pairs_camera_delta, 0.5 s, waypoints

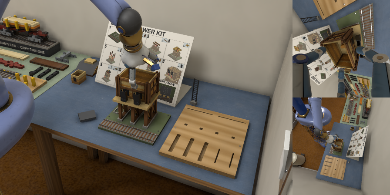R -27 -86 1047, 9 48 87, -95 30 -7, 88, tips 0 -52 147, 45 26 147, -45 26 147. Base. Camera 733, 1 -83 -56

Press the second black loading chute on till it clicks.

position x=+0 y=+6 z=+4 rotation rx=+0.0 ry=+0.2 rz=-0.1 grip=+1 thumb thumb_x=+0 thumb_y=+0 thumb_z=+0 index index_x=+0 index_y=+0 index_z=+0 middle middle_x=+0 middle_y=+0 middle_z=+0 | base forward=+0 left=+0 turn_left=+0.0
